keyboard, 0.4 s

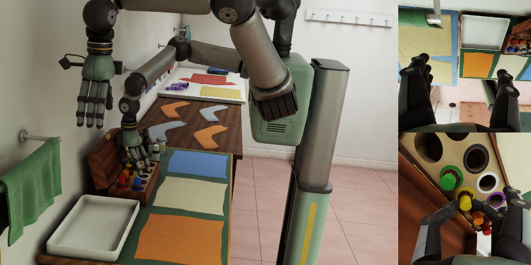R -213 646 1418, 1 100 -3, 83 -3 -55, 20, tips 0 -18 145, 23 78 145, 0 20 146, -23 80 145. L -223 310 989, 0 100 0, 9 0 100, 126, tips 0 76 145, 23 -74 147, 0 -74 147, -23 -74 147. Base. Camera 733, 3 33 94, 100 -8 0

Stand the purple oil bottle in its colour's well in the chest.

R> z19 thumb 0 -11 0 index 0 17 -9 middle 0 9 0 ring 0 14 -8
